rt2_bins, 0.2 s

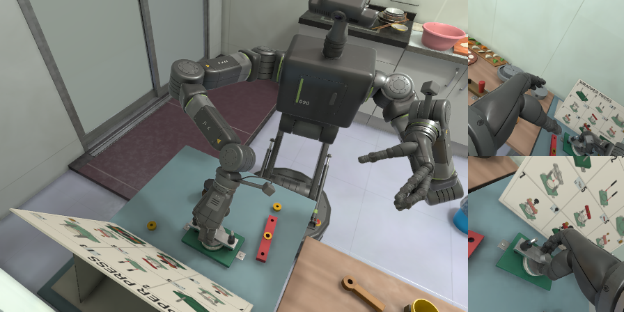R 641 -173 837, -1 -9 -100, 99 -17 1, 23, tips 15 25 124, 23 63 125, 7 64 125, -10 42 56, -22 42 51. L 534 158 1094, 55 -73 -40, -82 -57 -9, 96, tips 15 12 123, 21 -106 124, 4 -106 125, -13 -107 122, -28 -104 102. Camera 998 -26 1515, -68 -20 -71, -34 94 6

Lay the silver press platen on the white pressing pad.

0 128 128 125 128 128 128 232 128 128 128 128 128 128 128 128 128 128 128 128 128 128 128 128 128 128 128 128 128 0 128 128 128 128 128 128 128 128 128 128 128 128 128 128 128
